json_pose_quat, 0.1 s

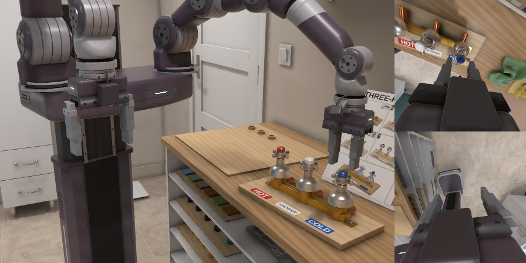R 359 -206 260, 0 0 -100, 0 -100 0, 94. L 576 276 164, 0 0 -100, 100 4 0, 39. Base. Camera 1017 -523 491, -74 61 -29, 64 77 -1
{"right": {"position": [0.359, -0.206, 0.260], "rotation": [0.001, 1.000, 0.000, -0.001], "gripper": 0.094}, "left": {"position": [0.576, 0.276, 0.164], "rotation": [0.002, -0.694, -0.720, 0.000], "gripper": 0.039}, "base": [0.000, 0.000, 0.000]}

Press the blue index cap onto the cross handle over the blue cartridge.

{"left": {"position": [0.556, 0.273, 0.205], "rotation": [0.003, -0.694, -0.720, 0.001], "gripper": 0.079}}
